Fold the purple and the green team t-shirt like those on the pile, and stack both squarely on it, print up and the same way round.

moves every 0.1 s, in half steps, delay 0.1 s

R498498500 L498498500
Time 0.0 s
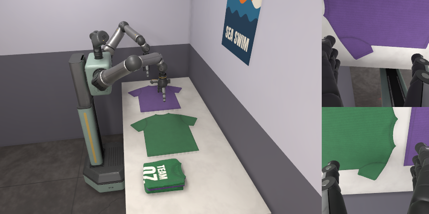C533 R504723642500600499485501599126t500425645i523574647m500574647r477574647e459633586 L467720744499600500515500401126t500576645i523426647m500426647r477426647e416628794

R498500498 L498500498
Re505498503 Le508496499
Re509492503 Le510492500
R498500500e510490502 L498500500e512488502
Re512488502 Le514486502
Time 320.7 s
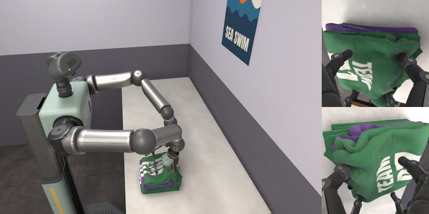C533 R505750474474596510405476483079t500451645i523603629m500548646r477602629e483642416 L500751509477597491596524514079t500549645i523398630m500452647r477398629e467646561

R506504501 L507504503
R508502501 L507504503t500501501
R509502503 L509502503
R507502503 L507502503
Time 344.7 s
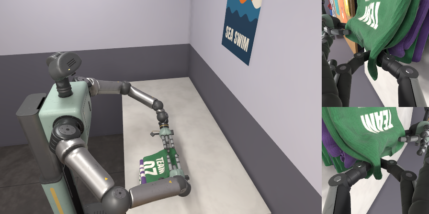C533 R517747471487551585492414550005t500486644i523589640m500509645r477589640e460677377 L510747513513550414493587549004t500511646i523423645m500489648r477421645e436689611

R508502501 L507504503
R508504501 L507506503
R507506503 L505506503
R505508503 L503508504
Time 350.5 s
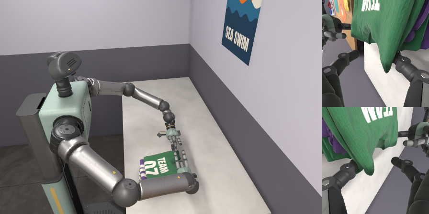C533 R527748475487551585492414550056t500463645i523602630m500536647r477603629e468678387 L521748513513550414493587549056t500538645i523398629m500464647r477397629e443688604

R514504496 L514502510
R512502496 L514502510
R512500496 L509502509
R511500494 L510500511
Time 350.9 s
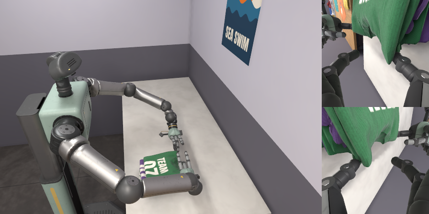C533 R530749474487550585492414550056t500463645i523602630m500536647r477603629e470678390 L524749514513550414493587549056t500538645i523398629m500464647r477397629e445687602

R511500494 L510500513
R511500492 L508500513
R511500490 L508500513
R509502491 L506500513
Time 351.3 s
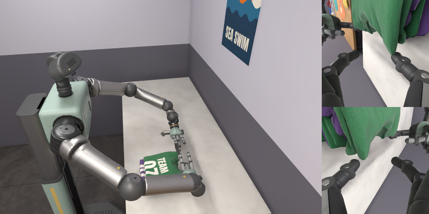C533 R533750472487550585493414550056t500463645i523602630m500536647r477603629e472677392 L527750517513550414493587550056t500538645i523398629m500464647r477397629e447686600

R507500493 L504500514
R507498493 L502500510
R505498493 L502498510
R501498496 L501498508
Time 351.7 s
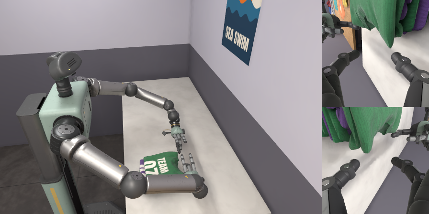C533 R536750470487550585492414550056t500463645i523602630m500536647r477603629e473677395 L529750519513550414493587549056t500538645i523398629m500464647r477397629e447686600

R500498498
L498498502
R498498500
hold
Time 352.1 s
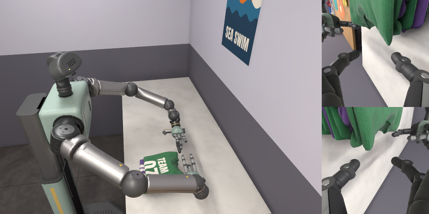C533 R537750470487551585492414550056t500463645i523602630m500536647r477603629e474676395 L529750521513550414493587549056t500538645i523398629m500464647r477397629e448685600

hold
R493498497e502508500 L492498503e500510502
R491498491 L489498506e495508509
R488496486 L483498511e492504511
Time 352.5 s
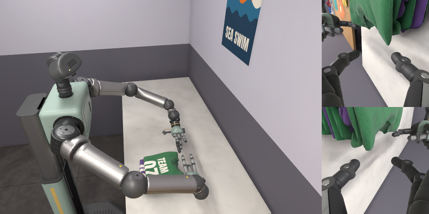C533 R536751469487551585492414550056t500463645i523602630m500536647r477603629e473677395 L528751521513550414493587550056t500538645i523398629m500464647r477397629e447686600

R483494482 L479494511
R477498483 L473496508
R472498486 L468498505
R468496489 L464498501
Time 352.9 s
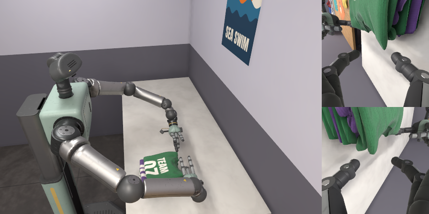C533 R533750465487551585492414550056t500463645i523602630m500536647r477603629e471677390 L524750523513550414493587550056t500538645i523398629m500464647r477397629e444687605

R462498488 L459498498
R454498489 L455498495
R452498489 L453498495
R452498491 L451498495
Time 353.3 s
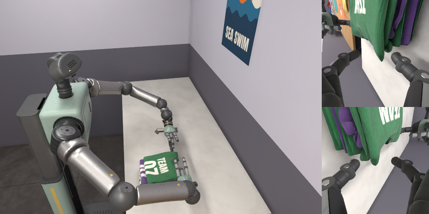C533 R525750463487551585492414550056t500463645i523602630m500536647r477603629e465677382 L515750522513550414493587550056t500538645i523398629m500464647r477397629e438689610

R452498491 L451498495
R450498491 L450500493
R450498493 L450498493
R450498493 L452498493
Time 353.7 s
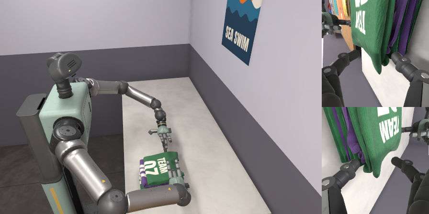C533 R514750461487551585492414550056t500463645i523602630m500536647r477603629e457678374 L505750521513550414493587550056t500538645i523398629m500464647r477397629e431690616

R450498493 L452498493
R452500493 L452500493
R453500495 L452500493
R453500495 L452500493e478498515
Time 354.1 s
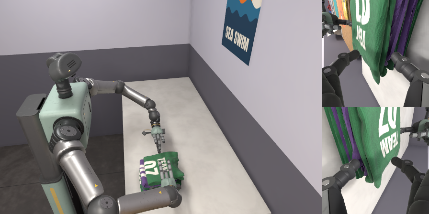C533 R504750459487551585492414550056t500463645i523602630m500536647r477603629e450677368 L495750519513550414493587550056t500538645i523398629m500464647r477397629e424691620

R455500495 L454500493e480496513
R453502495 L454502491
R455502495 L456500489
R459502496 L460500490
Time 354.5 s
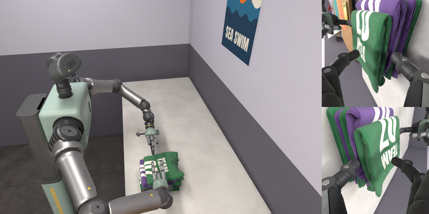C533 R494751458487550585492414550056t500463645i523602630m500536647r477603629e444676363 L485750517513550414493587550056t500538645i523398629m500464647r477397629e418691623

R463500498 L465500493
R469500499 L471500494
R476500500 L477500495
R482500499 L481500497
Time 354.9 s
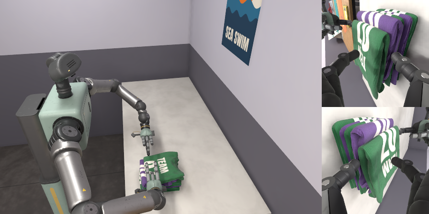C533 R487751457487550585493414550056t500463645i523602630m500536647r477603629e439674360 L478750515513550414493587550056t500538645i523398629m500464647r477397629e414691625

R486500500 L485500496
hold
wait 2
L498498500
hold
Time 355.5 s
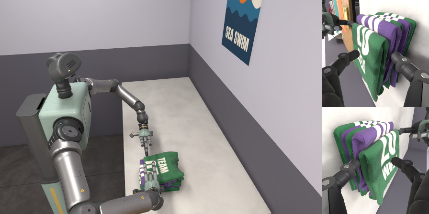C533 R485751457487550585493414550056t500463645i523602630m500536647r477603629e437674359 L476751515513550414493587549056t500538645i523398629m500464647r477397629e413691625

R498500500 L500498502
R500502500 L502500502
R500504502 L504500501
R500506502 L506502501
R502508502 L508502501
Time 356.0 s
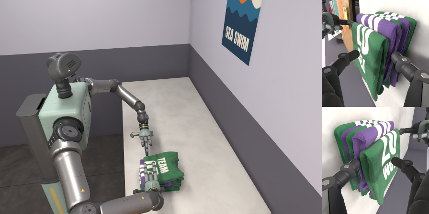C533 R485752457487550585493414550056t500463645i523602630m500536647r477603629e438674359 L477751515513550414493587549056t500538645i523398629m500464647r477397629e413691625

R503508504 L508502499
R501506504 L508502501
R501506504 L508502501
R501506504 L508500499
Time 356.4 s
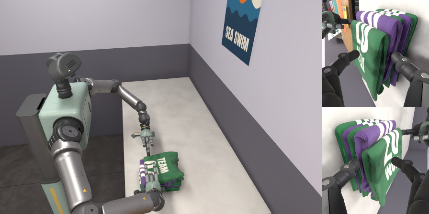C533 R486754458487550585493414550056t500463645i523602630m500536647r477603629e439675360 L479752515513550414493587549056t500538645i523398629m500464647r477397629e415692624

R501504504 L510500497
R499502506 L510502498
R499502506 L508502499
R497502509 L508500497
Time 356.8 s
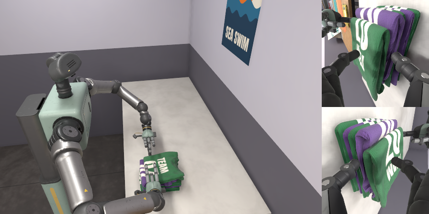C533 R487755459487550585493414550056t500463645i523602630m500536647r477603629e440676361 L482752514513550414493587549056t500538645i523398629m500464647r477397629e417693623

R498500510 L507500495
R498500510e511496504 L507502495
R498500510e511498504 L507502495
R498498510 L507500493
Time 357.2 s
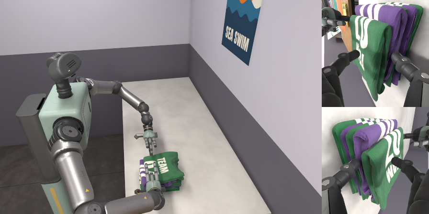C533 R487756461487550585493414550056t500463645i523602630m500536647r477603629e441676361 L484753513513550414493587549056t500538645i523398629m500464647r477397629e419694622

R496498511 L505498493
R496498511 L505500491
R495498509 L505500491
R497498509 L503500491
